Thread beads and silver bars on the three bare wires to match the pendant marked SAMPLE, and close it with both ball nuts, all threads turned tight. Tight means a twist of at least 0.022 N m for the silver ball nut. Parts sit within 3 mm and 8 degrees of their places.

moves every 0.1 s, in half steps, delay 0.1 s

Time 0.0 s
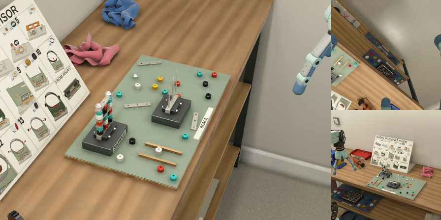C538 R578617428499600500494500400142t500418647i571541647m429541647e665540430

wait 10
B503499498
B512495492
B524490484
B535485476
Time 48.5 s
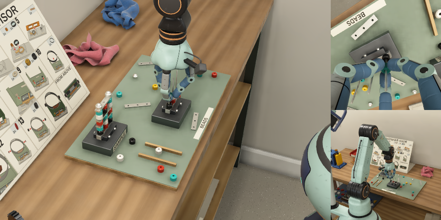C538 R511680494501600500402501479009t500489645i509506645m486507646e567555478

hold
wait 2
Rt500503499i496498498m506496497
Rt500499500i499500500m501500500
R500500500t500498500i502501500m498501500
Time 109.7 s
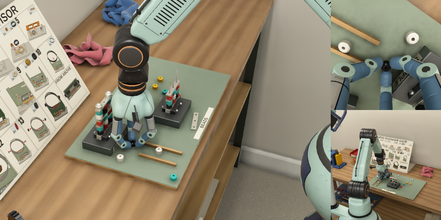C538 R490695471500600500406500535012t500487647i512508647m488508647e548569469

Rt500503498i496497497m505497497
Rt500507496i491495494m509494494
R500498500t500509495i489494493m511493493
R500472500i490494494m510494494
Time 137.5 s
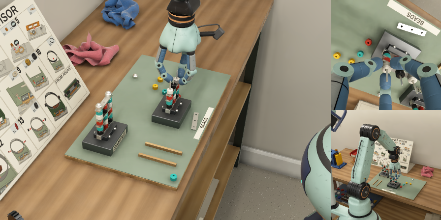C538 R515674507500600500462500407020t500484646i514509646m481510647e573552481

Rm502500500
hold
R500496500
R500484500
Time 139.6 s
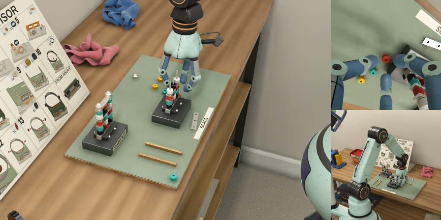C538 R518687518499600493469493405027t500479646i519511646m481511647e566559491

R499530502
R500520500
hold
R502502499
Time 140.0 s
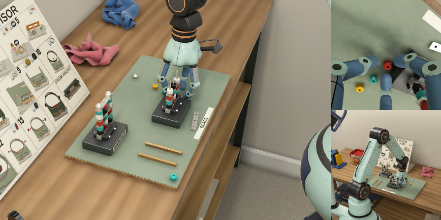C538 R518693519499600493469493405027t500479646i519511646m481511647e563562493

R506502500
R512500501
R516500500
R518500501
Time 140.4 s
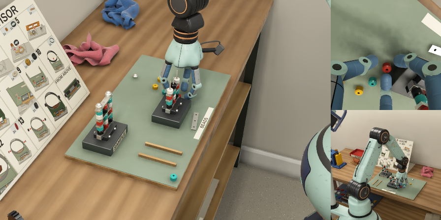C538 R519693519499600493469493405027t500479646i519511646m481511647e564562493

R516500500
R516500500
R517500498
R516500500
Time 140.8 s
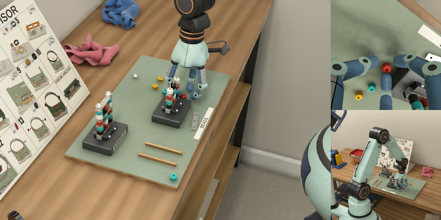C538 R523693519498600493469493405027t500479646i519511646m481511647e566560493

R516500500
R515500500
R509500498
R502500499502500499500
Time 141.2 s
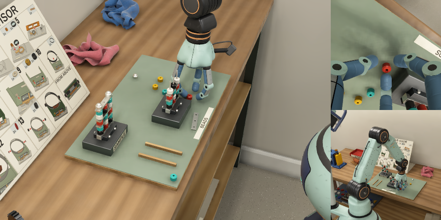C538 R527693519498600493469493405027t500479646i519511646m481511647e567559493

R495508495507500498500
R488514491513500497500
R489510493
R495504497504500499500
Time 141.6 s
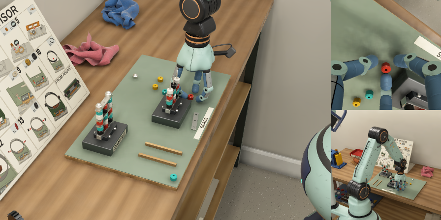C538 R525695517500600499469499405027t500479646i519511646m481511647e565560492

hold
hold
Rt500504500i496498500m504497500
hold
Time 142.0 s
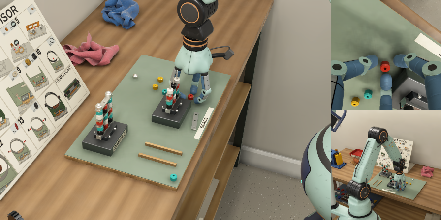C538 R525695517500600500469500405027t500479646i519511646m482511646e565560491

Ri496498500
Rt500504501i496498500m504497500
Ri496498500m504497500
Rt500504500i496498500m505497500
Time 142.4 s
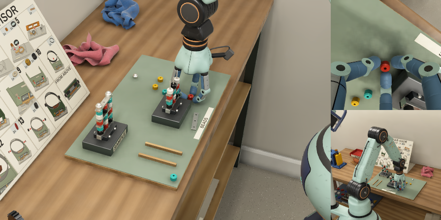C538 R525695517500600500468500405018t500483646i514508646m485509647e565560491

Rt500506500i496498500m505497500
Ri496497500m505497500
Rt500502499i498498499m504498498
Rt500504497i493496496m508495495
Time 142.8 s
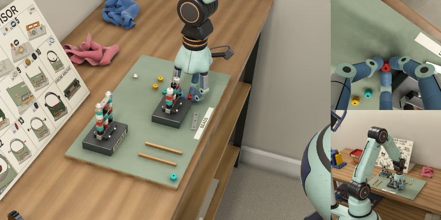C538 R525695517500600500468500405011t500487648i511507648m487507648e565560491

Rt500508495i490494493m512493492
Rt500509495i489494493m512493493
R502500501
R500490500
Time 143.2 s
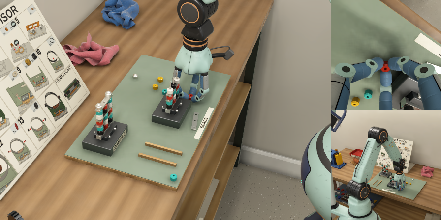C538 R525695517500600500468500405009t500487646i510506646m488507646e565560491

R500478500
R498454499500506500500m511494494
R499432498500514500500
R493416494500526500500
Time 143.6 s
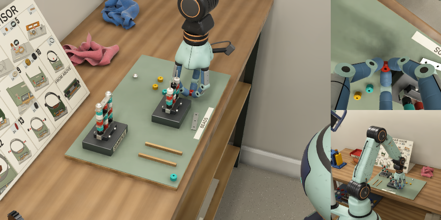C538 R525690517500600500467500406009t500487646i510506646m489507646e568557489

R489408487500536500500
R480406476500540500500
R471414463500540500500
R462440450501540498500
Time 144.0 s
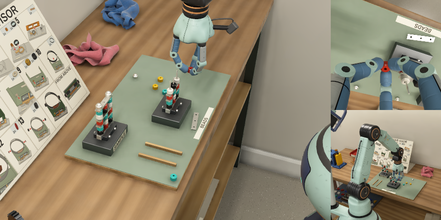C538 R522667513500600501441500419009t500487646i510506646m489507646e581548480

R456466442498538499500
R460494450498526499500
R473514468500514500500
R488516484i491493494
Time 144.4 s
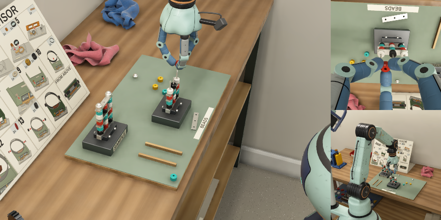C538 R514661503500600500425500434009t500487646i510506646m489507646e580548477

R497508495
hold
hold
hold
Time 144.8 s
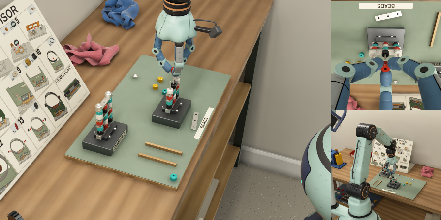C538 R512663500500600500423500436009t500487646i511506646m489507646e578549477

R499506502
R499510502i490495495m510493495
R502514501
R502514501
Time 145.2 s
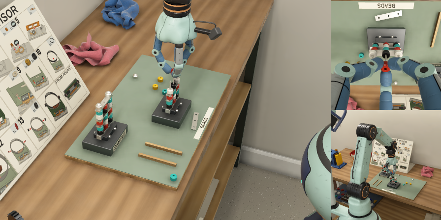C538 R512665501500600500424500436009t500487646i510506646m488507647e577549477

R500512500
R498510499
R500506500
hold
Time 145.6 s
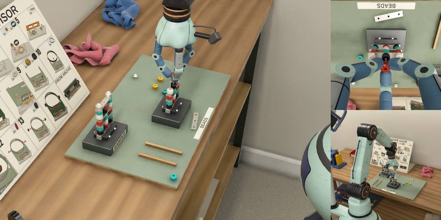C538 R512668501500600500424500436009t500488646i510506646m488507647e576550478

hold
hold
hold
R500514500
R500524500
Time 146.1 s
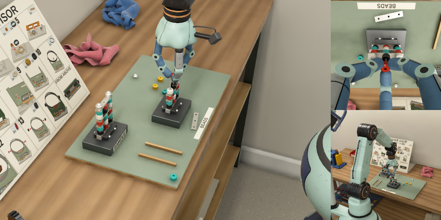C538 R513668501500600500424500436009t500488646i510506646m488507647e576550478

R500518500
hold
hold
Ri491493495m511493494
